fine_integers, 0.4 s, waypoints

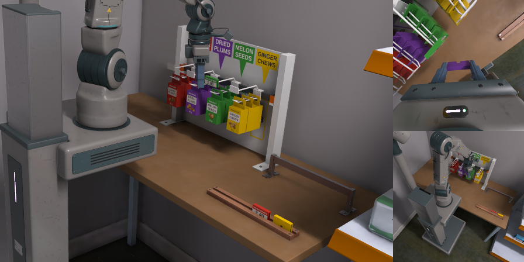R 370 -74 271, 8 -2 -100, -62 -79 -3, 54. Base. Camera -724 -1176 707, 66 66 -36, 73 -68 8
37034,-7446,27123,-29621,10275,-1346,5385,0,0,0

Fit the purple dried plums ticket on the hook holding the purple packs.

39730,-1031,30312,-31241,3143,-1333,5186,0,1,-2
